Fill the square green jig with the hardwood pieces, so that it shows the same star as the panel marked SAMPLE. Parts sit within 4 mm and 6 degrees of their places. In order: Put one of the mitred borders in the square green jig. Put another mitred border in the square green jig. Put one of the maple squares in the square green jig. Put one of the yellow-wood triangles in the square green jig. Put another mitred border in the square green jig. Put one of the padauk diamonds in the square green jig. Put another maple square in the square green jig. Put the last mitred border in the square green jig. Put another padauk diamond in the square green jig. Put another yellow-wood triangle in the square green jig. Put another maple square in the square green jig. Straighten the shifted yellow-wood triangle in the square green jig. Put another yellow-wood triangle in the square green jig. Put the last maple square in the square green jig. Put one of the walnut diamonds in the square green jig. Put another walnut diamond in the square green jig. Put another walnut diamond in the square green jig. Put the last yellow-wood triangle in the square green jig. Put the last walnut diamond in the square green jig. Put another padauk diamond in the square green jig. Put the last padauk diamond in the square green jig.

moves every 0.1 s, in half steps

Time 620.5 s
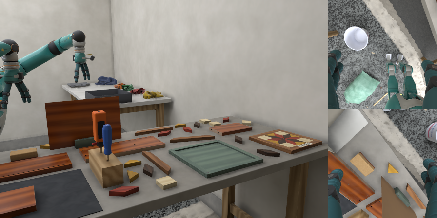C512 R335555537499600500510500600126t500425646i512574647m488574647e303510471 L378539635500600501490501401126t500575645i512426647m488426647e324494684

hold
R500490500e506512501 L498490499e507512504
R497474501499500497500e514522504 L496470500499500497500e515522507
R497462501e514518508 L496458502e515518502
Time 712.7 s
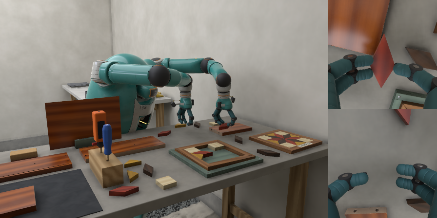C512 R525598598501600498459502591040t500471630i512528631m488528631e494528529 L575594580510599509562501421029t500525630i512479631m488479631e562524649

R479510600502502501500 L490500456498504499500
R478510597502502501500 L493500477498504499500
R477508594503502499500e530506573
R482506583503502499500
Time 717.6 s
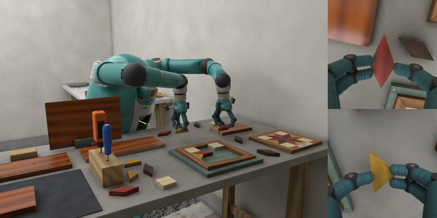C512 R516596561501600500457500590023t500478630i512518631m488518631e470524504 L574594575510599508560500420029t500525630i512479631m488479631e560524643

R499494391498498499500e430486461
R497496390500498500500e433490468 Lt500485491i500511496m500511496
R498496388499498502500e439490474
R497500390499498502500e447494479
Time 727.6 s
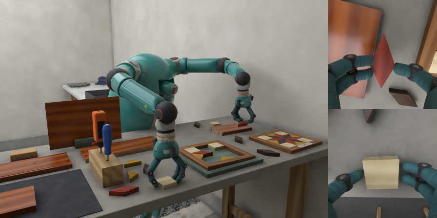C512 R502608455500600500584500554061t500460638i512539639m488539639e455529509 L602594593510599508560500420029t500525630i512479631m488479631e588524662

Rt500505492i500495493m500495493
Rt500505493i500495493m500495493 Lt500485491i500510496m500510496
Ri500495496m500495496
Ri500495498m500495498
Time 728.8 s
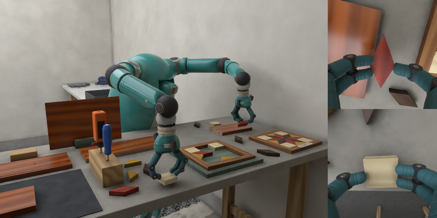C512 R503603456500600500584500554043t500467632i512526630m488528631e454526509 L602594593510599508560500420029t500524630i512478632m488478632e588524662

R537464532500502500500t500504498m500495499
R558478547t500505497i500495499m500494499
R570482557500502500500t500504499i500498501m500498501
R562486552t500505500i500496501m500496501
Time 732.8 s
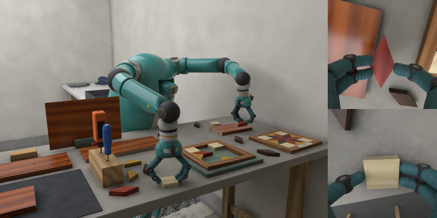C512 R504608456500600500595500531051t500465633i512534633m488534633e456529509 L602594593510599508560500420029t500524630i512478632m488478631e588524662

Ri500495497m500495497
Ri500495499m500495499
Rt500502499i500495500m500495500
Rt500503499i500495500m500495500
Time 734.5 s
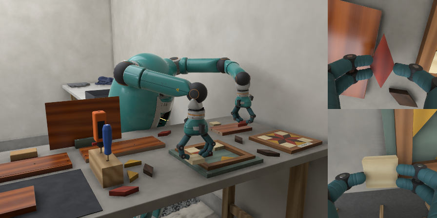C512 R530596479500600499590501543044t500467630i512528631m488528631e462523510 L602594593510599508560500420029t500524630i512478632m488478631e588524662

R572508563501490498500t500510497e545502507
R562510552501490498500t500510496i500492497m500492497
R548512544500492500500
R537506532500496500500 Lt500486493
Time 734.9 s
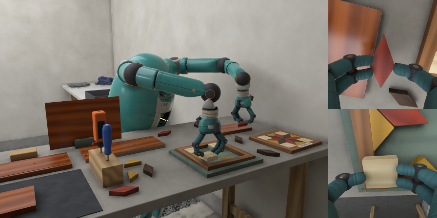C512 R542598490500600499587500549044t500467631i512528631m488528631e472524511 L602594593510599508560500420029t500524630i512478632m488478631e588524662

R520504517t500512496i500490497m500490497
R505502503500498500500
R500500500
Rt500514495i500489496m500489496
R500502500
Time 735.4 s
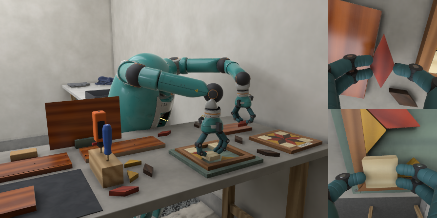C512 R544598491500600499587500550044t500467631i512527631m488528631e474525512 L602594593510599508560500420029t500525630i512478631m488478631e588524662

R502506501502504501500
R504510500502506501500
R504508500
hold
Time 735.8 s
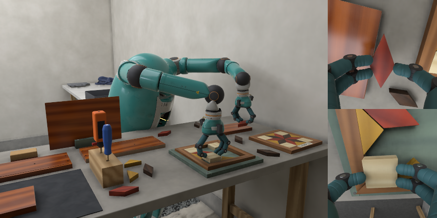C512 R544600491499600500588501547044t500467631i512527631m488528631e475526512 L602594593510599508560500420029t500525630i512478631m488478631e588524662

R500506500
R500512500
R500514500
R500512500
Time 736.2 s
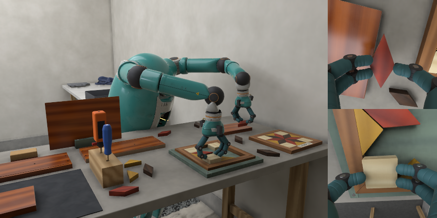C512 R545601491500600500588500547044t500467631i512527631m488527631e475527512 L602594593510599508560500420029t500525630i512478631m488478631e588524662

R500516500502500501500
R498514499t500514493i500492497m500487495
R498512496500498500500
R498512496
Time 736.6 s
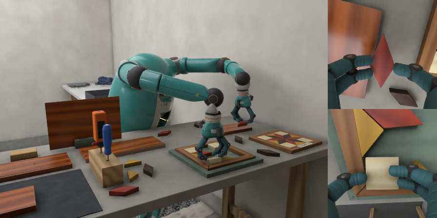C512 R544603491500600500588500548037t500469630i512516627m488530630e475528512 L602594594510599508560500420029t500525630i512478631m488478631e588524662

R498512496501498503500
hold
hold
hold
Rt500508497m500488497
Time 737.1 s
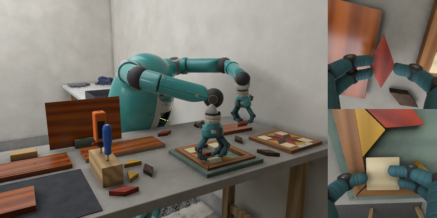C512 R544603491500600501587500549036t500470629i512516627m488531630e475528512 L602594594510599508560500420029t500525630i512478631m488478631e588524662

Rt500503499m500495500
Rt500499500i500501500m500501500
Rt500498500i500502500m500502502
Rt500497500i500504500m500504504
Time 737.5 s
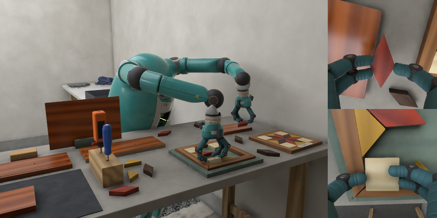C512 R544604491499600501587500549040t500468629i512517627m488532630e475528512 L602594593510599508560500420029t500525630i512478631m488478631e588524662

Rt500496500i500504500m500504505
Rm500503504
Rm500502504
Ri500501500m500502503
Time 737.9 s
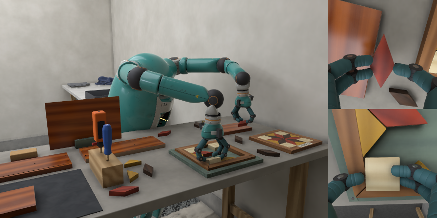C512 R544604491499600501587500548045t500464629i512520627m488533634e475528512 L602594593510599508560500420029t500525630i512478631m488478631e588524662

R500502500500500500500t500498502i500510503m500505507
R500496500t500499503i500513507m500508508
R500490500498500499500t500500503i500512507m500510509
R500490500489500495500i500507504m500510506
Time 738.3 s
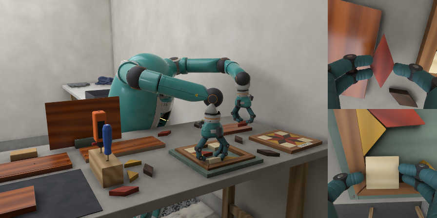C512 R544602491501600499587500548056t500463632i512532633m488541643e475527512 L602594593510599508560500420029t500525630i512478631m488478631e588524662

R500488500480502490500i500504502m500504502
R498490503476502485500t500501500m500498498
R497494505474502484500t500500501m500494495e462478493
R496498507474502484500m500493492
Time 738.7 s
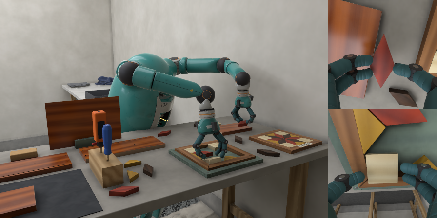C512 R544601491511597480588500547056t500464633i512535635m488539641e467523510 L602594593510599508560500420029t500525630i512478631m488478631e588524662

R498498508478502486500m500495493
R499498506487502490500m500497495
hold
R500500500500500500500
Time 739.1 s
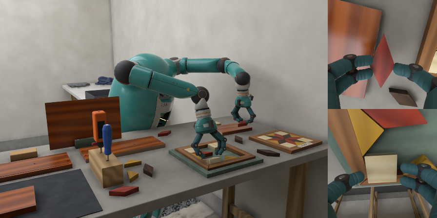C512 R543600492516595472589498546054t500464634i512535635m488535635e463522510 L602594593510599508560500420029t500525630i512478631m488478631e588524662

hold
R500502500
R501508498499500502500
R499514497
R499516497499500502500
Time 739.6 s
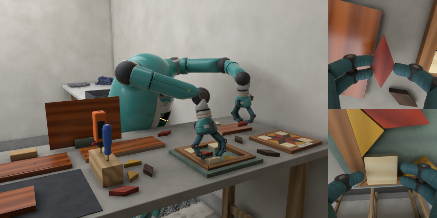C512 R544602492516595472589499546054t500464634i512535635m488535635e464523510 L602594593510599508560500420029t500525630i512478631m488478631e588524662

R500514496497500501500
R501508498
hold
hold
R500506500t500502498i500496496m500496496
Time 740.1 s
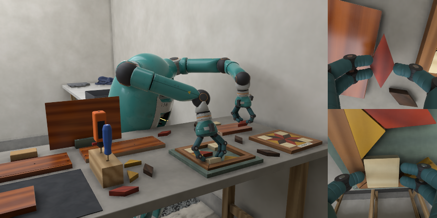C512 R544603491515594471589500546054t500464634i512535635m488535635e465523510 L602594593510599508560500420029t500525630i512478631m488478631e588524662

R500508500502500501500t500504496i500495496m500495496 Lt500487494
hold
Rt500503498i500496499m500496499
Rt500498503i500499500m500499500
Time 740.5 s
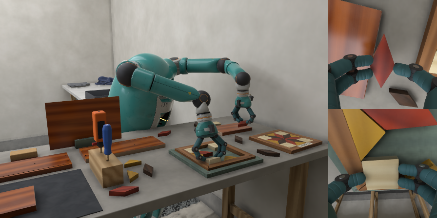C512 R544604491515595471589500546047t500467630i512531631m488531631e465524510 L602594593510599508560500420029t500525630i512479631m488479631e588524662

Rt500502502i500497499m500497499
hold
Rt500504499i500497499m500496499
hold
R500502500
R500498500
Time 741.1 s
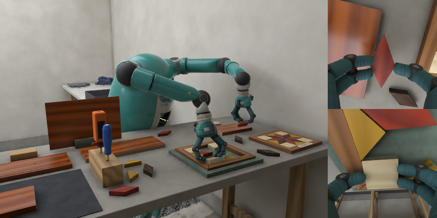C512 R544604491515595471589500546045t500467631i512529630m488529630e465524510 L602594593510599508560500420029t500525630i512479631m488479631e588524662

R500492500
R500486500t500503499
R501484498502500501500t500503498i500498500
R503486499510498506500t500504498i500497500
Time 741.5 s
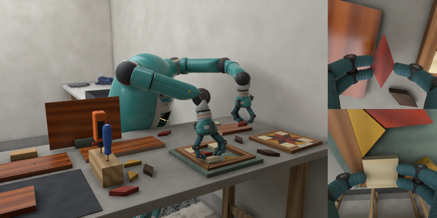C512 R544601491514595472589500546044t500467631i512528630m488529631e464523510 L602594593510599508560500420029t500525630i512479631m488479631e588524662

R502490501520496510500m500496499
R503492502525496513500t500505498i500496499
R503494502527494514500t500506498i500495499m500495499
R503494502527494514500t500506497i500495498
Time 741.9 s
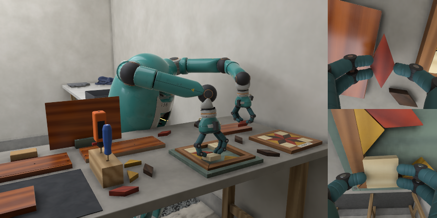C512 R544600492506599489587500550044t500468631i512529631m488529631e469524511 L602594593510599508560500420029t500525630i512479631m488479631e588524662

R501494503524496515500t500507497i500494498m500494498
R501496503515496509500
hold
Rt500509497i500493498m500493498
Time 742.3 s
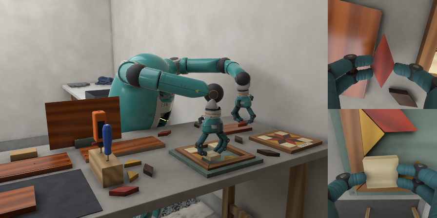C512 R544599492500600501585500552044t500468630i512528631m488529631e474525512 L602594593510599508560500420029t500525630i512479631m488479631e588524662

hold
R502502501500502500500t500510496i500492497m500492497
R503504502501506498500
R505508503501508498500
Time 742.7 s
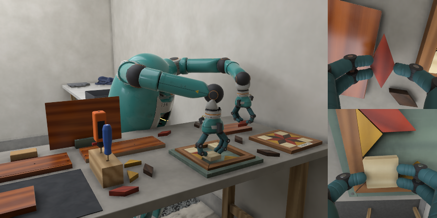C512 R545599493500600502587499550044t500468630i512528631m488529631e474526512 L602594593510599508560500420029t500525630i512479631m488479631e588524662

R503512502t500512495i500491496m500491497
R502516501e503500502
R500516500i500490496m500490496
R499514497t500513494i500489496m500489496 Lt500486493
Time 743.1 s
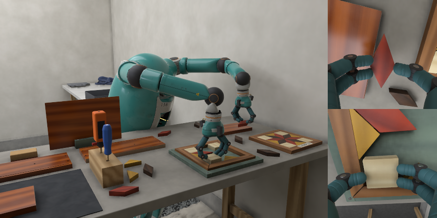C512 R545602493501600502587499549044t500468630i512528631m488529631e475526512 L602594593510599508560500420029t500525630i512479631m488479631e588524662

R496512495
R496506491
R495504490
R494502494
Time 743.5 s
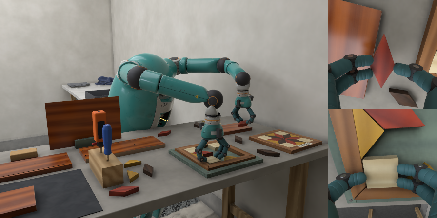C512 R544604491501600502587499548044t500468630i512528631m488529631e475527512 L602594593510599508560500420029t500525630i512479631m488479631e588524662

R496500495
R498500499
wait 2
Rt500511496i500491497m500491497
R500496500t500504499i500497499m500497499
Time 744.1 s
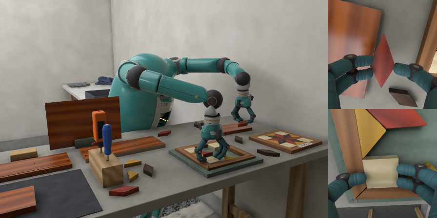C512 R544604491500600502587499549044t500468630i512528631m488529631e475527512 L602594593510599508560500420029t500525630i512479631m488479631e588524662

R500492500t500499501i500501500m500501500
R500490500t500498503i500502500m500502500
R500490500t500497504i500504500m500504500
R500488500t500498502i500506503m500506503
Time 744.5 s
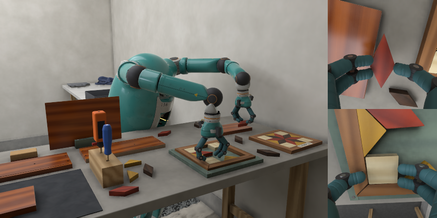C512 R544602491500600502587499549049t500465634i512531631m488531631e474526512 L602594593510599508560500420029t500525630i512479631m488479631e588524662

R500486500t500499500
R502486501501502498500
R506486501500514500500m500501501
R510486504500528500500
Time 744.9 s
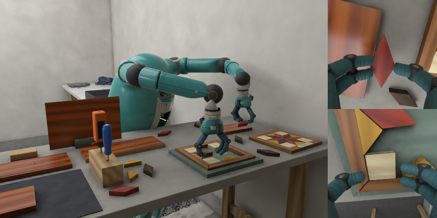C512 R545599491501600502591498542053t500465633i512535634m488535634e474525512 L602594593510599508560500420029t500525630i512479631m488479631e588524662

R515488507500538500500
R518490509500546500500 Lt500485492i500511495
R521490508500552500500
R523490509498558499500e522488506
